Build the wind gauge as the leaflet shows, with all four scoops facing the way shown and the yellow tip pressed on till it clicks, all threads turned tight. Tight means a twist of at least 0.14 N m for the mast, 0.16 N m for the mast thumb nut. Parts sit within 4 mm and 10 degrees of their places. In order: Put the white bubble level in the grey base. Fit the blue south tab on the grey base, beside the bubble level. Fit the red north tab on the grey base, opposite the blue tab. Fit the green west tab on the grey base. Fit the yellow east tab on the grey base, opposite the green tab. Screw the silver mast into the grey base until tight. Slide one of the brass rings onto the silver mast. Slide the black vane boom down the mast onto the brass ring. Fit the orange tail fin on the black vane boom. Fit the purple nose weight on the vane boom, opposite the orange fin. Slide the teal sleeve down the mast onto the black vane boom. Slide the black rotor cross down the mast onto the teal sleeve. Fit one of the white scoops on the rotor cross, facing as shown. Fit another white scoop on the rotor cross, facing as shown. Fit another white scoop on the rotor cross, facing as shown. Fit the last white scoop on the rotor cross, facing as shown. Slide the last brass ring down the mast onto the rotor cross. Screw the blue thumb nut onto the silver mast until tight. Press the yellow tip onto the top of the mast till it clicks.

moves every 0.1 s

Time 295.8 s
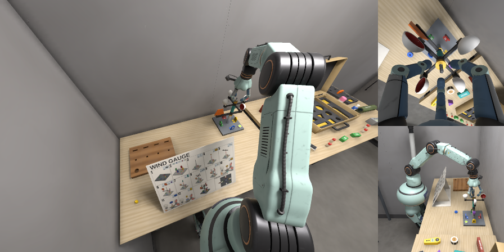C552 R575629404500600507583496556044t500470646i526515647m474515647e559545317

R495473488500493499500
R489480475500487499500
R485493461499481499500
R482507450498476499500
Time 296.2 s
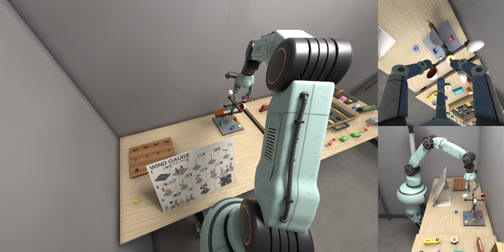C552 R571621394500600507571495571044t500470646i526515647m474515647e556534307

R483523448498472499500
R488537455498470499500
R494548462497468499500
R498554469497468499500
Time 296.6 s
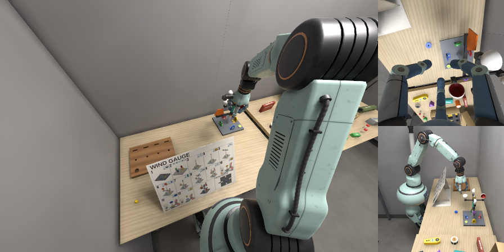C552 R565636374499600505532496595044t500470646i526515647m474515647e554527299

R501557475498469500500
R503559479498470500500
R505560484498471499500
R506560490499473499500
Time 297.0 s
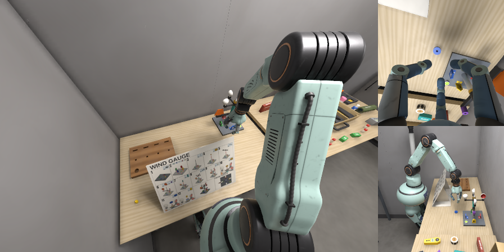C552 R566658365499600502493498600044t500470646i526515647m474515647e556534307

R506556494499476499500
R504546497499482499500
R502534498500488500500
R500524499501493500500
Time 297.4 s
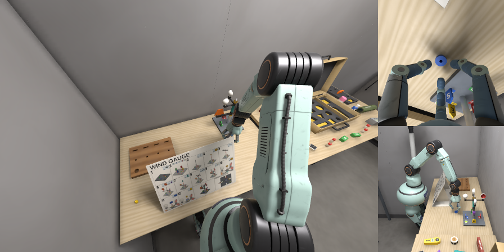C552 R568682362500600500460500592044t500470646i526515647m474515647e558546318

R500514500
hold
hold
hold
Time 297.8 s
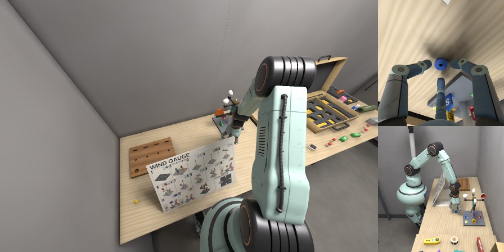C552 R568686363500600500458500591044t500470646i526515647m474515647e559549320

hold
hold
R500507500t500499500i501501500m499501500
R500514500
R500515500
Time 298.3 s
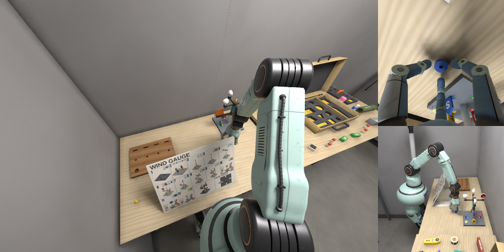C552 R568689363500600500458500591045t500469646i526516647m474515647e559551321

R500511500
R500505500
hold
hold
Rt500505500i496497500m505497500
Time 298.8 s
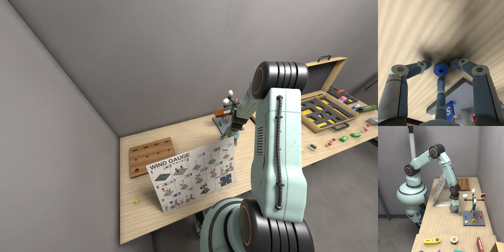C552 R568692363500600500458499591046t500469646i527516647m473516647e559553323

hold
Rt500505500i496497500
Rt500505500i496497500m505497500
Rt500505500i496498500m505497500
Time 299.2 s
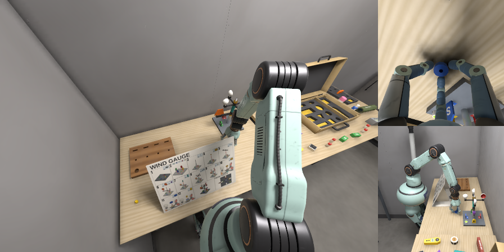C552 R568692363500600501458499591034t500475646i522513647m478513647e559553323

Rt500505500i495498500m505497500
Rt500505500i495498500m505497500
Rt500501500i498499499m503498499
R500501500t500505497i493495496m508495495
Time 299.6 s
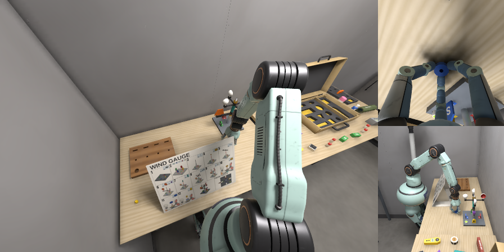C552 R568692363500600501458499591028t500479647i520512647m481511648e559553323

Rt500509495i488492493m513492492
Rt500511495i486492493m514492492
Rm513492494
hold
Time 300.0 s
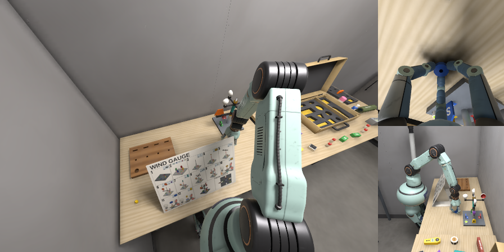C552 R568692363500600500458499591026t500479646i519510646m483510646e559553323

hold
R500489500500499500500t500509497i489494495m511494495
R499475501500496500500t500507497i491496496m509495496
R499460502500487500500
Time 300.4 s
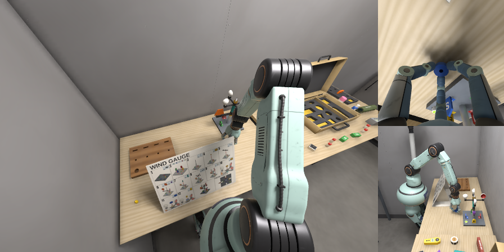C552 R568687363500600501456499590026t500479646i519510646m482510646e559549320

R500450505500476501500
R501444509500468501500i490495496m510494496
R501441512500463501500t500509497i489494495m511493495
R502439513500458500500t500510496i488493494m513492494
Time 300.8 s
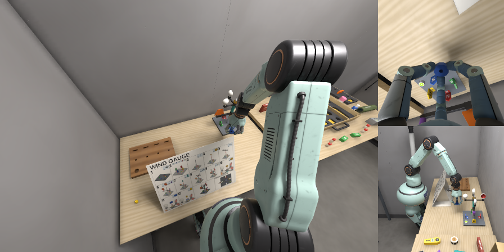C552 R568663366498600501421498561026t500479646i519511646m482510647e557536309

R502440515500456500500i487492494m514492493
R502440517500454500500
R503442519500453500500m513492493
R504444522500453500500i487493494
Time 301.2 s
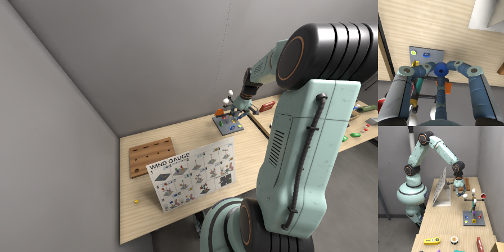C552 R569636373498600501400498497026t500479646i519510646m482510646e556528300

R505445527500454499500
R507452534500456499500
R508459541499458500500
R508476544499465500500
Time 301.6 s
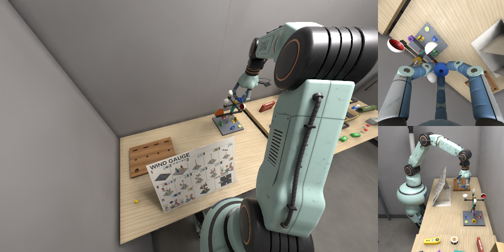C552 R571616385499600500419499441026t500479646i519510646m482510646e557532305

R508491544500471500500
R506506538501477500500
R504516530501482500500
R502519517500489500500
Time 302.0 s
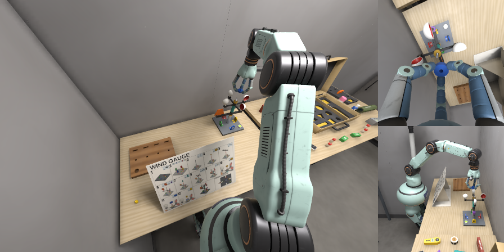C552 R574614403499600499453499412026t500479646i519510646m482510646e560546318

R501517506500496500500
R501509501501499500500
R500503500
hold
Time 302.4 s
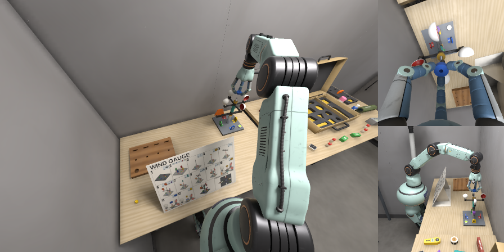C552 R575619405499600499456499410026t500479646i519510646m482510646e560549320

R500500500
hold
hold
R500501500
R500504500501500499500
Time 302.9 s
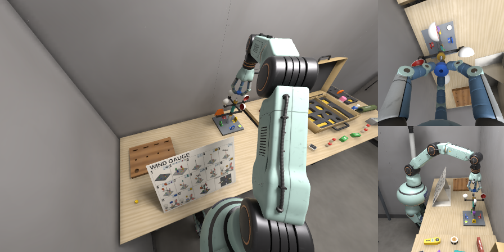C552 R575619405500600500456500410026t500479646i519510646m482510646e560549320

R500506499
R499505499501500499500
R499506500501500500500
R500506500
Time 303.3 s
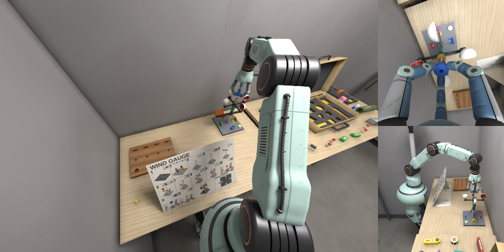C552 R575622404500600501456501410026t500479646i519510646m482510646e559547319

R500506500
R500506500
R500506500
R500506500
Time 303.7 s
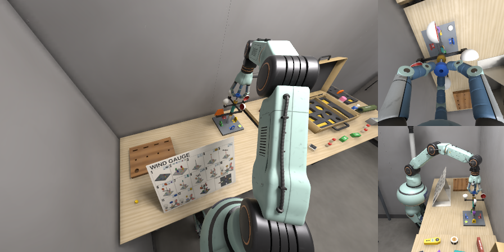C552 R575624404500600501456501410026t500479646i519510646m482510646e560548319

R500505500
R500505500
R500505500
R500505500
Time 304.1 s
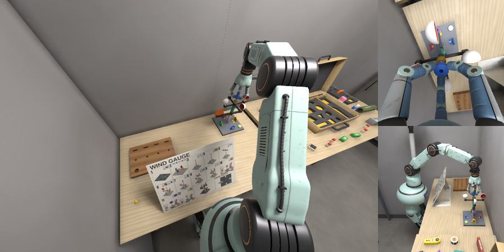C552 R575627404500600501456501410026t500479646i519510646m482510646e560548320

R500504500
R500504500
R500505500
R500505500
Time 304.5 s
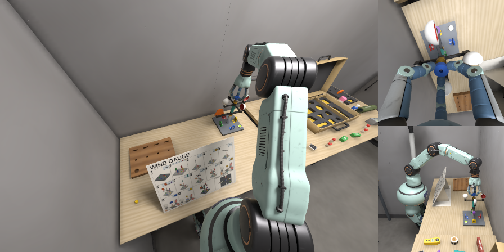C552 R575628404500600501456501410026t500479646i519510646m482510646e560549320

R500505500
R500505500
R500505500
R500504500
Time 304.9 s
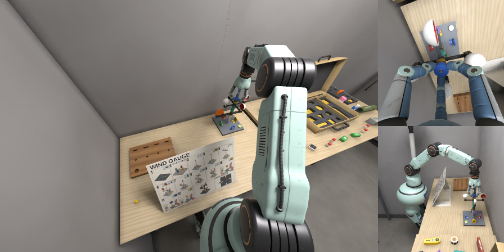C552 R575631404500600501456501410026t500479646i519510646m482510646e560549320

R500504500t500511495m512492494
R500504500
hold
R500500500
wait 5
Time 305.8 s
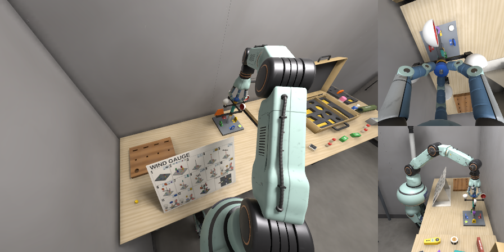C552 R575632405500600501456501410026t500480646i519511646m482510646e560550321

R500500500500503500500
R500500500500517500500t500511495i486492494m513491493
R500500499500533500500
R499500499500546500500
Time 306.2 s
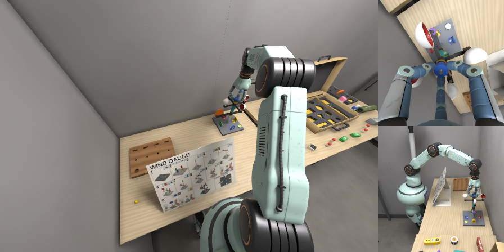C552 R575631404500600501435501424026t500479646i519510646m482510646e560550321

R499500499501553500500
R500501499501557501500
R500501499501557501500
R500500500500558501500
